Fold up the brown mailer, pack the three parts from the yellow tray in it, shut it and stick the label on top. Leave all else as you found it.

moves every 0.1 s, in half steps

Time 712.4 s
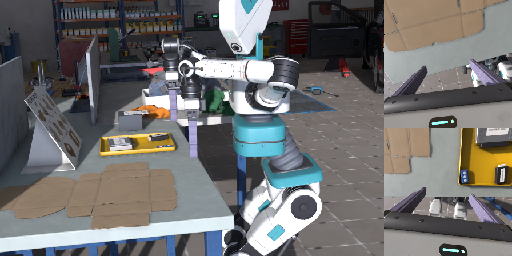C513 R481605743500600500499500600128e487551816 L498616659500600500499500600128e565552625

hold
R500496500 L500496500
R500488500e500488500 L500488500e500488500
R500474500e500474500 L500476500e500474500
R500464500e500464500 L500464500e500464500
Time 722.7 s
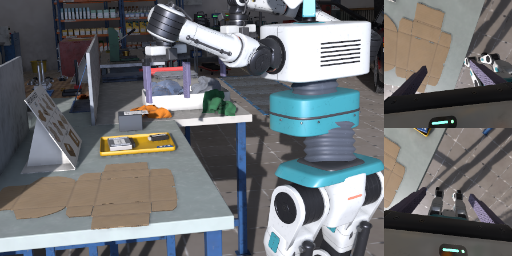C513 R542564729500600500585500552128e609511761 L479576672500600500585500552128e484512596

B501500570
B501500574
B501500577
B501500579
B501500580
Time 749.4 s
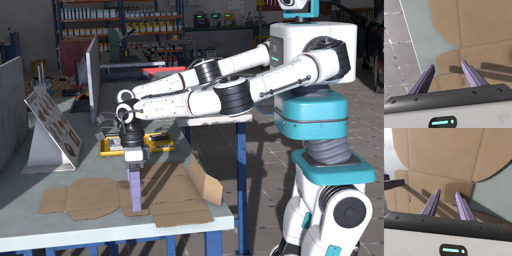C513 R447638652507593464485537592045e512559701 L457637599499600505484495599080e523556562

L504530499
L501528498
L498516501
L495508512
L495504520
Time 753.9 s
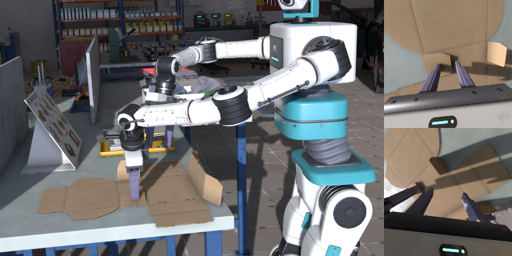C513 R469615668484597481557524578085e513544747 L453638625494593536483463592044e523563568

R596494564515578494500 L498452499500494500500
R596494566515580496500 L508408498498482501540
R597492568515580496500 L534394494492460500500
R586510565513570496500 L564420483487440498500e525446434
R557550552511550495500 L591456478486434496500
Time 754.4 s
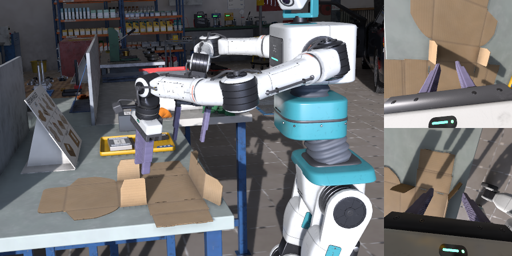C513 R494614686482598506596516522085e517540756 L460618624485595527458469585045e526553556

R527574536507528496500e502532501 L609482474486434494500
R508560519e502526501 L613494473486434494500
R498540507e499514498 L612494471486432494500
R495534504 L614492471486432494500
R495528504 L616494470486434494500
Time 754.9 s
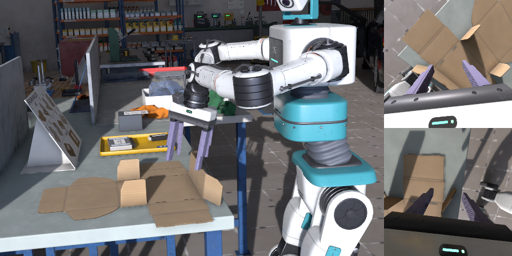C513 R496629691485598511598514511085e518546756 L493614616479598500411481540085e534549546

R499514502 L612494471486434494500e497494503
L602512470486440494500e493502510
R499500498500502500500 L569550472488458493500
L535574477494478495500
L510560485497490497500
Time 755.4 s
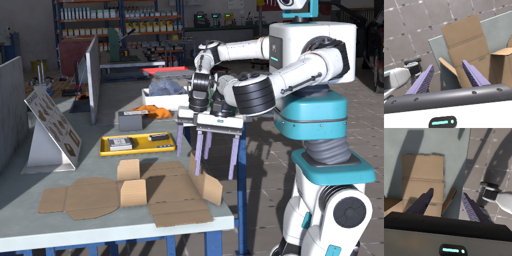C513 R496630691485598512599514510085e518547756 L512624609486598484401486504085e534553546

L500540492
L496534495
L497528497
L497514497
hold
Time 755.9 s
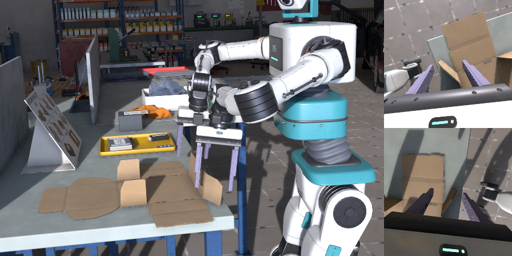C513 R496630691485598512599514510085e518547756 L511631608486598483401487503085e535557546

L500500500
hold
hold
hold
L502498499
R502500501
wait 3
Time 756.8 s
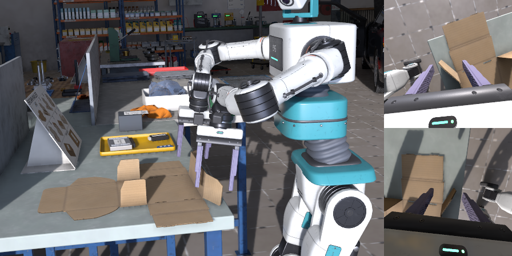C513 R497630692485598512598514510085e518547756 L512630608486598483401487503085e536557546

R481500508500494500460 L472496483500504500460
R468498513500492500460 L447492468500506500460
R476498511500494500460 L462494476500504500460
L487498491
R500500500501500502460
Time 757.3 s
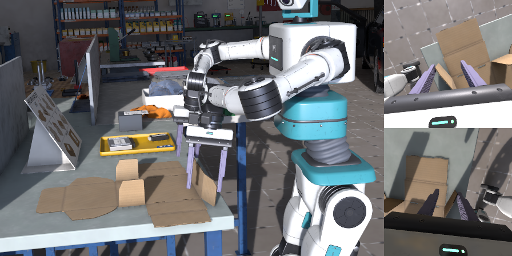C513 R492630694485598511598514515045e519546758 L504629603486598484401487506064e537555543

R500500500500500500460 L500500500500500500460
R500500500500500500460 L500500500500500500460
R500500500500500500460 L500500500500500500460
R500500500500500500460 L501500502500500500460
hold
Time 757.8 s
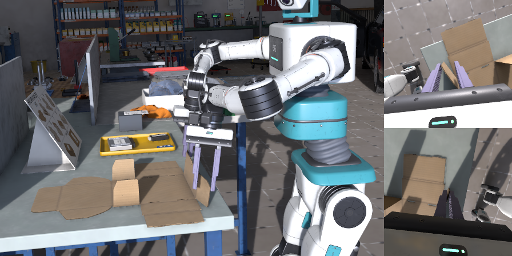C513 R492630694484598511598515514003e519546758 L505629603486598483401487506028e537555543

L498500501500500500472
hold
hold
L502502499
L502502499500500500500
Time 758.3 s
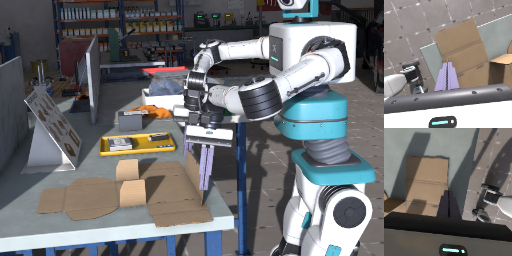C513 R492630693484598511598514514002e519546758 L504629603485598484401486506002e537555543

R500502500502496499500 L500502500499504498500
R489502497506474498500 L488500501497524497500
R475500493508452498500 L476500505494544495500
R469500488510440497500 L469500509494554493500e488484508
R468500482510434497500 L468500513494560493500e486484510
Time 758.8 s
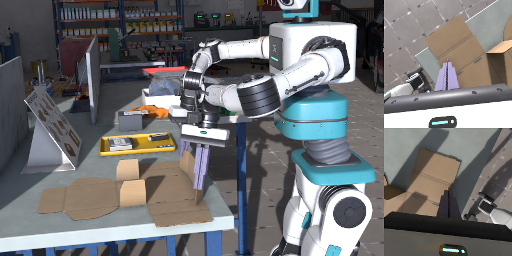C513 R487629692483598510589512543002e517545756 L500629604484598485406490533002e536553544

R468500476510428497500 L468500518494566493500e485484513
R469502472510422497500 L469502524494568493500
R471502465508416498500 L469502530494574493500
R475504457508412498500e486488475 L473502535494580495500
R484502453508406500500 L476502540493582498500e484492517
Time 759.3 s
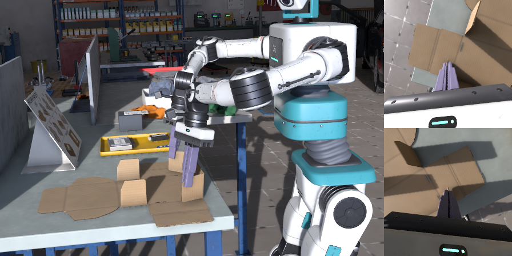C513 R479628683481598504536504593002e514542750 L491628611482598492448498586002e532550547

R491502448507404502500 L484502544494584500500e484484517
R499502448505404503500 L491502546494586502500
R508504450505406503500 L497502547494586500500
R518504453505406503500 L505502544494584500500
R523506458505410503500 L510504543494580500500
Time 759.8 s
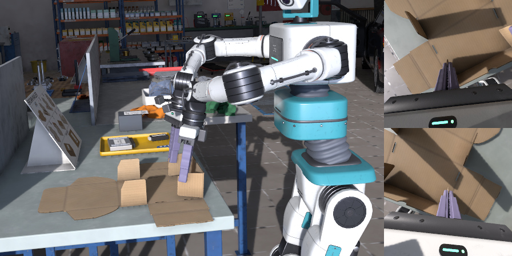C513 R480628671481598493457498590002e512540744 L489628622480598501519502598002e528548552

R528506467505414503500 L517504537494576500500
R531506472504420501500 L520504532496570499500e493492510
R532506480504426501500 L522504527496566499500e493488510
R532506487504430501500 L523504522496562499500
R531506491504436501500 L524504518496558499500
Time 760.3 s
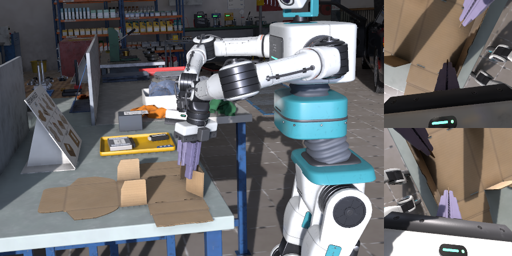C513 R489629663489598486405494530002e512540742 L495629631485598510580506559002e526546555

R528506496504444501500e498498501 L523504514496550499500
R516506499502464499500e498498501 L514504506498530501500
R504504501e500500500
hold
hold
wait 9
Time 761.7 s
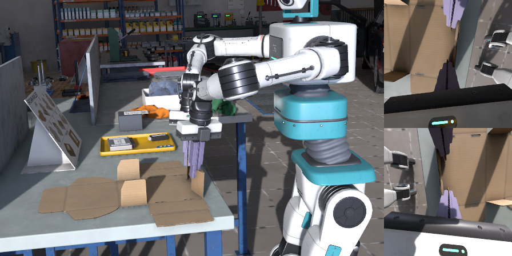C513 R493629662492599485400493506002e512540742 L498629633487599511591507541002e526546555

R501504502500498500500 L502502501500504500500
R492504502498516501500 L495502497501486502500
R481502506496538501500 L485500490503462503500
R464502513494568500500 L470500477505430503500e505506494
R452500522492592500500 L463498465507408502500e507506490
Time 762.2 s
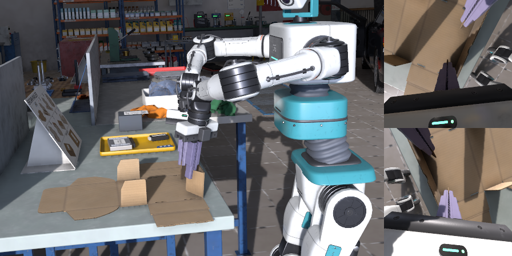C513 R487629663486598486410493542002e512540743 L494629630482598508570507572002e527546554

R453500532491600498500 L468498455509400502500e511508486
R460502541491602498500 L475500449507398502500e511506482
R470502546492602500500e505500517 L484500446507398502500
R479502548492594500521 L493500448507406502521
R489504532494560500500 L499500467505442503500
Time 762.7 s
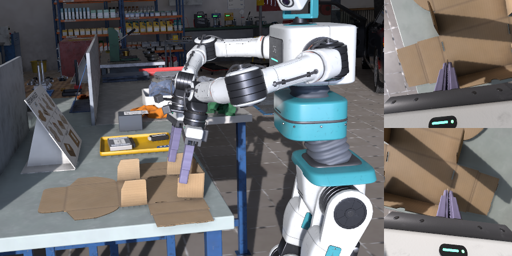C513 R479628674479598495476500597002e513541746 L490628617478598497487500599002e530549550

R497504511498522501500 L499502488501480502500
R499504502
hold
hold
R500496500 L500496500
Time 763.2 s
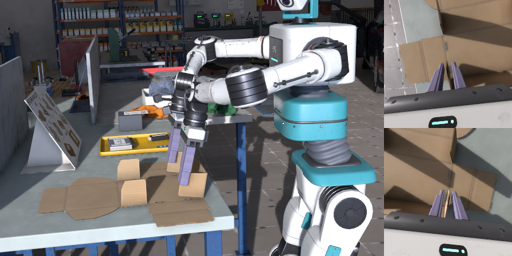C513 R479628675478597496480500598023e513541747 L489628616478597496484500599023e530549549

R500480500 L500480500
R500460500 L500460500
R500440500 L500440500
R496432495498500499500 L493428498499500502500
R475454472482500487500 L463428486497498518500
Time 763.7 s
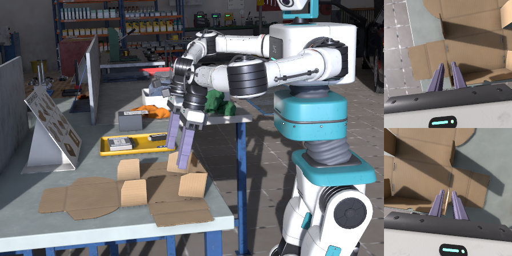C513 R478615673479598493480503598023e514536749 L488614616475597496484500599023e531544549

R455486446464498475477 L426440474495498533522e507470490
R458524427454496470500 L400468477493498540500e499484498
R473556416454496472500 L392498488493498542500
R490580422459496474500 L404542493493498542500
R498582436465498481500e500578465 L425568493494500537500
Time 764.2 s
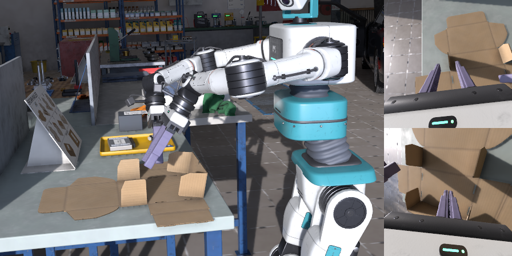C513 R470627654507590456483545588000e512552742 L462614611442581489482500598045e530544549

R501554462480500489500e504548478 L462552497496502522500
R502520487493500498500e502518493 L490518501
L500502500501500504500
hold
hold
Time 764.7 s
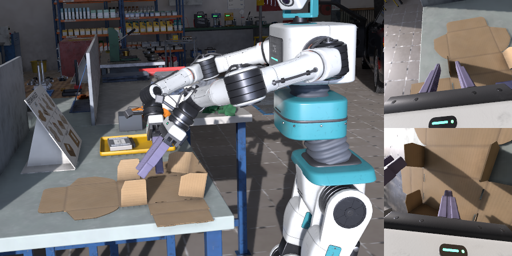C513 R471631651509587451485550585000e513558740 L459618610436576489482500598045e530549550

L500502500
hold
hold
R502524487 L485520498
R505546474 L471536494
R505544476 L471536494
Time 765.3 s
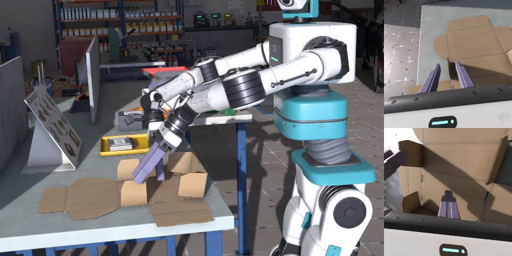C513 R471638647509587451485550585000e513561737 L455623609437576488482500598045e529551552

R503530489 L480526497
R501524496 L485520498500500500500
R500522494 L484518496500500500497
R501520496 L489514497
hold
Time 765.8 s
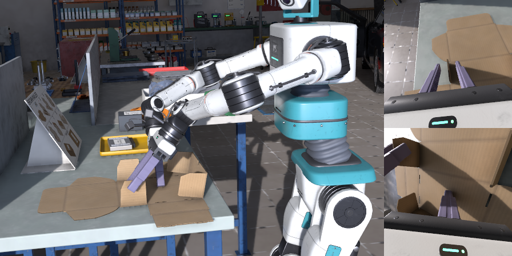C513 R471641646509586450485550585000e513564734 L452627609437576488482500598045e528553553

R503518497
L498500501500500500497
L498500501500500500497
hold
L498502499500500500497
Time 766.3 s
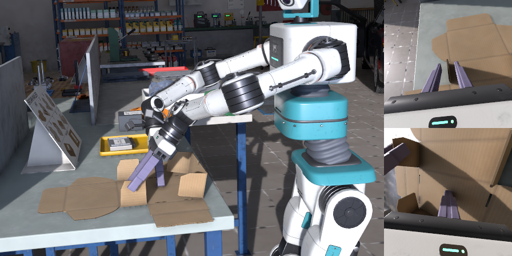C513 R471641646509586451484550585000e513564734 L452627609436576488482500598036e528554553

hold
L498502499499500498497
hold
L498502501502500499497
hold
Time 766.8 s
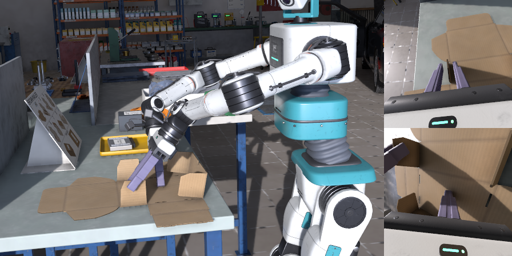C513 R471641646509586450484550585000e513564734 L451627609437577488482500598030e528554554

L499502498500500500497
hold
L498502499500500500497
hold
L498502501500500500497
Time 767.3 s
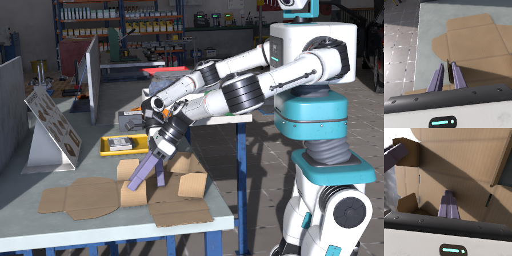C513 R471641646509586451485550585000e513564734 L451627609437576488482500598021e528554553

hold
L500502500500500500497
hold
L498502499500500500497
hold
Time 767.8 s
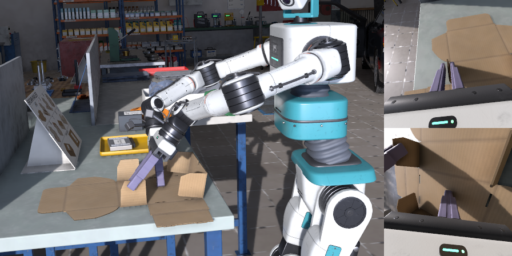C513 R471641646509586451485550585000e513564734 L452627609436576488482500598015e528554553

L498502501499500498497
Le497494503
L498500499500500500497
hold
L499504498502500499497
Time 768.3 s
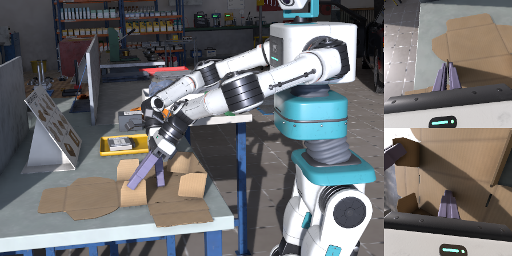C513 R471641646509586451484550585000e513564734 L451627609437576488482500598007e528553554

hold
hold
L500502500499500498500
L506500500500500487500
L513496502503500476500
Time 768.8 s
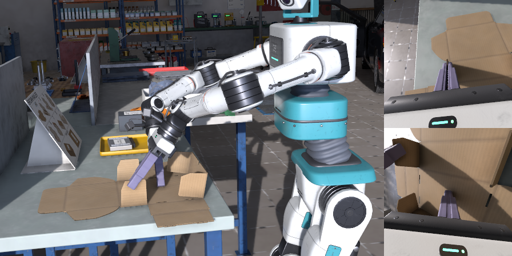C513 R472641646509586450484550585000e513564734 L452627609439579489482500598003e528552553

L522492504506500465500
L531490506508500456500
L538490508509502445500
L545490512510502441500e479476529
L551494516507502454500
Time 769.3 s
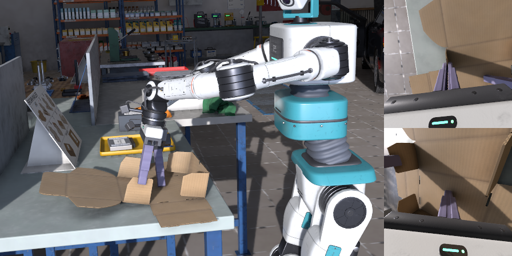C513 R472641646510586450484551585000e513564734 L461625610481598496481501598003e524547557

L554500515506502471500
L554508513
L551516512
L550524513
L545530512
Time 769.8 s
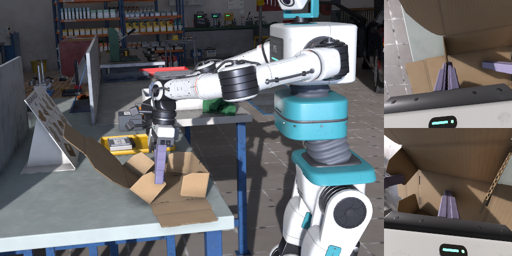C513 R472641646510586450484551585000e513564734 L472626612487599497481500598003e526547555

L538532510
L532532509
L525532507
L521530506
L512530505
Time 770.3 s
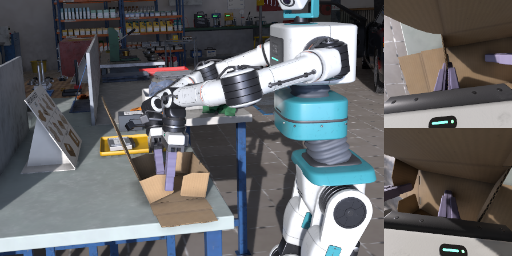C513 R472641646509586450484551585000e513564734 L479632614488599497481500598003e527550554

R498514501 L505530503
R496498507 L501524502
R498478515503502503500
R507450525511504516500e499446546
R519426530517506530540
